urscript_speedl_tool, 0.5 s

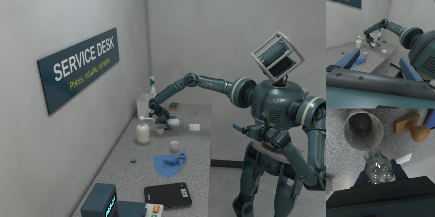R 17 884 1779, 54 83 12, 13 -22 97, 56. L 354 585 1167, -38 10 92, 93 4 37, 110. Camera 958, -2 39 92, 100 4 0

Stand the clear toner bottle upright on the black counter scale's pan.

speedl(in_tool([0.005, 0.001, 0.008, 0.03, 0.26, 0.06]), a=5) # right
rq_move(145) # right
speedl(in_tool([0.000, 0.000, 0.000, 0.00, 0.00, 0.00]), a=5) # left
rq_move(0) # left
